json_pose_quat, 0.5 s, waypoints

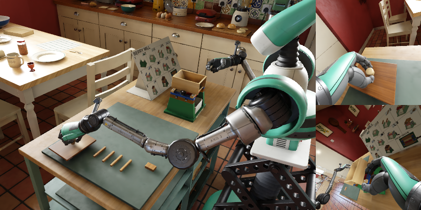R 415 -336 208, -8 99 -12, 99 6 -14, 36, tips 15 21 124, 23 72 125, 6 72 125, -10 40 66, -22 39 59. L 720 432 61, 29 -17 -94, -80 -58 -15, 20, tips 15 -29 124, 24 -63 126, 6 -64 125, -10 -40 62, -21 -39 56. Base. Camera 28 938 738, 43 -74 -52, -85 -53 5
{"right": {"position": [0.415, -0.336, 0.208], "rotation": [0.520, -0.546, -0.511, -0.413], "gripper": 0.036, "thumb": [0.015, 0.021, 0.124], "index": [0.023, 0.072, 0.125], "middle": [0.006, 0.072, 0.125], "ring": [-0.010, 0.040, 0.066], "little": [-0.022, 0.039, 0.059]}, "left": {"position": [0.720, 0.432, 0.061], "rotation": [0.006, 0.873, -0.456, 0.172], "gripper": 0.020, "thumb": [0.015, -0.029, 0.124], "index": [0.024, -0.063, 0.126], "middle": [0.006, -0.064, 0.125], "ring": [-0.010, -0.040, 0.062], "little": [-0.021, -0.039, 0.056]}, "base": [0.000, 0.000, 0.000]}

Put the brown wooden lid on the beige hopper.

{"right": {"position": [0.414, -0.337, 0.208], "rotation": [0.519, -0.545, -0.512, -0.414], "little": [-0.021, 0.039, 0.059]}, "left": {"position": [0.719, 0.433, 0.100], "rotation": [0.005, 0.873, -0.456, 0.172], "gripper": 0.005, "thumb": [0.017, -0.047, 0.119], "index": [0.022, -0.054, 0.123], "middle": [0.005, -0.056, 0.122], "ring": [-0.010, -0.041, 0.057], "little": [-0.021, -0.040, 0.053]}}
